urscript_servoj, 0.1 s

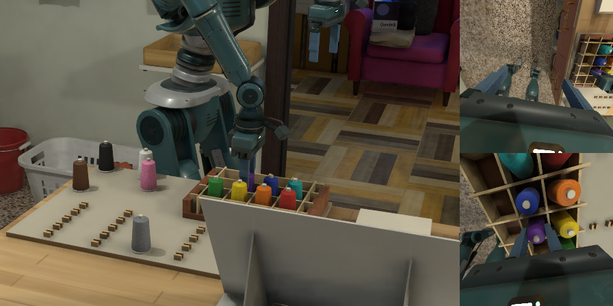R joints -54 132 4 104 -68 32 13, 386 -404 86, 0 0 -100, 21 -98 0, 33. L joints 104 2 -89 84 -76 92 -97, 410 -75 323, 0 0 -100, 0 -100 0, 110. Torso joints 467. Base. Camera 1154 -1819 772, -47 81 -36, 86 51 3
servoj([-0.9456, 2.3080, 0.0663, 1.8183, -1.1945, 0.5522, 0.2267]) # right
rq_move(178) # right
servoj([1.8122, 0.0327, -1.5619, 1.4666, -1.3326, 1.6117, -1.6999]) # left
rq_move(0) # left
set_torso([0.467])
set_base([0.000, 0.000, 0.0000])

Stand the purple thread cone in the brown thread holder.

rq_move(143) # right
set_base([0.000, 0.000, 0.0001])
